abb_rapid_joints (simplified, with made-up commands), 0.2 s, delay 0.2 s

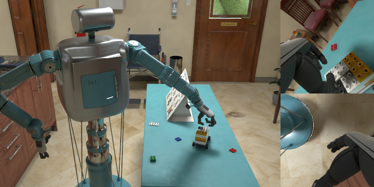R joints -14 73 -61 117 -138 46 -96, -3 -303 766, -73 41 -55, 45 -33 -83, 96, tips 15 -12 123, 21 106 124, 4 106 125. L joints 81 10 130 94 -26 -54 -102, 348 584 844, 0 -1 -100, -77 -64 0, 14, tips 17 -26 107, 17 -68 107, 6 -44 74. Torso joints 391. Base. Camera 1472 -440 1707, -82 42 -40, 46 89 0
T_ROB_R: MoveAbsJ [-14.1,73.5,-61.3,117.0,-138.0,45.7,-96.3], v10, fine, tool0;
T_ROB_R: g_MoveTo 96.0;
T_ROB_R: Set_thumb [15.0,-12.1,123.0];
T_ROB_R: Set_index [21.2,105.7,124.2];
T_ROB_R: Set_middle [4.1,106.4,125.3];
T_ROB_L: MoveAbsJ [80.7,10.2,129.5,93.7,-25.7,-54.4,-101.9], v10, fine, tool0;
T_ROB_L: g_MoveTo 14.3;
T_ROB_L: Set_thumb [16.8,-26.3,106.5];
T_ROB_L: Set_index [17.2,-67.6,107.5];
T_ROB_L: Set_middle [6.5,-43.5,74.3];
Set_torso [391.0];
Set_base [0.0,0.0,0.0];

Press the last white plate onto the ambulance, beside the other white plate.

T_ROB_R: MoveAbsJ [-14.0,73.3,-61.2,117.3,-138.1,46.4,-96.0], v200, fine, tool0;
T_ROB_R: Set_thumb [15.0,-12.0,123.1];
T_ROB_R: Set_index [21.2,105.6,124.3];
T_ROB_R: Set_middle [4.0,106.3,125.3];
T_ROB_L: MoveAbsJ [80.4,10.6,129.6,92.8,-26.1,-54.0,-101.6], v200, fine, tool0;
T_ROB_L: g_MoveTo 14.4;
T_ROB_L: Set_thumb [16.7,-26.4,106.5];
T_ROB_L: Set_index [17.0,-67.6,107.4];
T_ROB_L: Set_middle [6.5,-43.7,73.7];
Set_base [-20.1,-38.7,0.0];
